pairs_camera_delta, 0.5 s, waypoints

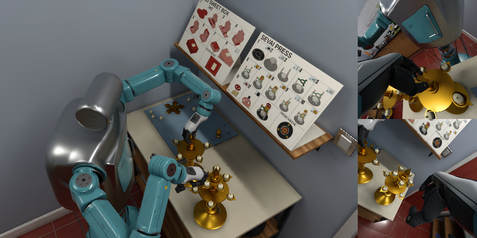R 45 243 1069, 1 71 71, 92 -28 27, 31, tips 16 15 107, 16 78 107, 6 43 74. L 57 86 1391, 1 71 71, 69 -51 51, 21, tips 23 -29 124, 24 -65 125, 5 -65 125. Base. Camera 1347, -1 -71 -71

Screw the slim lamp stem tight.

R: position x=+0 y=+0 z=+0 grip=-1 thumb thumb_x=+0 thumb_y=+0 thumb_z=+0 index index_x=+0 index_y=+0 index_z=+0 middle middle_x=+0 middle_y=+0 middle_z=+0 | L: position x=+1 y=+0 z=+0 rotation rx=+0.0 ry=-1.7 rz=-2.1 grip=-15 thumb thumb_x=-4 thumb_y=-10 thumb_z=-3 index index_x=-1 index_y=+5 index_z=-2 middle middle_x=+1 middle_y=+5 middle_z=-2 | base forward=+0 left=+0 turn_left=+0.0
